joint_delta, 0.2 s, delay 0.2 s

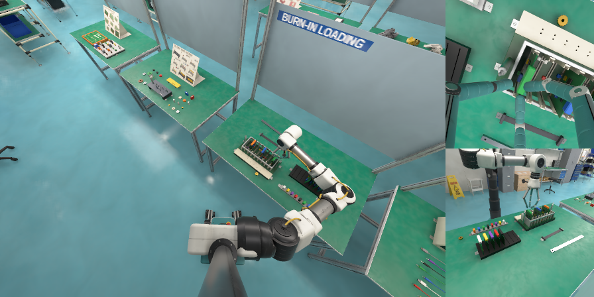R joints 55 62 -61 106 73 -93 -5, 537 -394 187, 0 -4 -100, 72 70 -3, 17, tips 0 -18 198, 10 8 198, -12 8 197. Torso joints 491. Base. Camera 42 -8 1197, 47 2 -88, 3 -100 -1

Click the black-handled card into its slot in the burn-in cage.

R462583539509531525862511t500498501i507503501m494503503 T501 B500500500
